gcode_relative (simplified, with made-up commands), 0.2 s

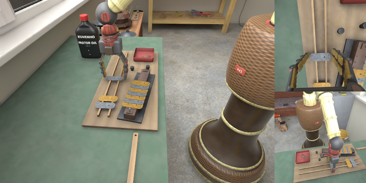R 765 -175 41, 0 0 -100, -94 35 0, 89. Camera 824 507 504, -18 -74 -65, -97 26 -2

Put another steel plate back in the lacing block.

G91 G1 X-0.1 Y0.1 Z-2.6 A0.0 B0.0 C0.0 S75.4
